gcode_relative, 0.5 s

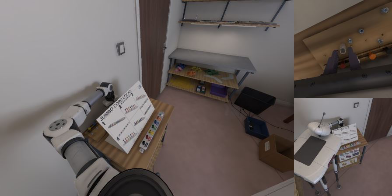R 849 103 61, -1 -1 -100, -62 78 0, 25. Base. Camera 251 -21 676, 72 -19 -66, -25 -97 0

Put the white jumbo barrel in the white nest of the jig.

G91 G1 X1.0 Y-0.3 Z-17.2 A0.5 B-0.2 C6.5 S24.5
